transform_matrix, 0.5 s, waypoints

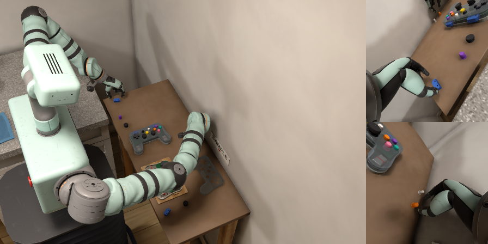R 560 98 46, 17 -5 -98, 26 96 0, 12, tips 13 22 105, 12 57 106, 6 37 62. L 328 422 40, 0 0 -100, -96 29 0, 23, tips 12 -14 105, 13 -65 106, 5 -36 63. Base. Camera 4 -836 1452, 29 55 -78, 90 -43 3
right matrix: -0.950 0.263 0.170 0.560 0.258 0.965 -0.048 0.098 -0.177 -0.001 -0.984 0.046; gripper: 0.012; thumb: 0.013 0.022 0.105; index: 0.012 0.057 0.106; middle: 0.006 0.037 0.062
left matrix: -0.295 -0.956 0.001 0.328 -0.956 0.295 -0.005 0.422 0.004 -0.003 -1.000 0.040; gripper: 0.023; thumb: 0.012 -0.014 0.105; index: 0.013 -0.065 0.106; middle: 0.005 -0.036 0.063
base: 0.000 0.000 0.000

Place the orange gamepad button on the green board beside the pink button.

right matrix: -0.950 0.262 0.170 0.561 0.258 0.965 -0.048 0.098 -0.177 -0.002 -0.984 0.025; gripper: 0.003; thumb: 0.013 0.028 0.105; index: 0.013 0.050 0.106
left matrix: -0.294 -0.956 0.001 0.328 -0.956 0.294 -0.005 0.422 0.005 -0.003 -1.000 0.040; gripper: 0.024
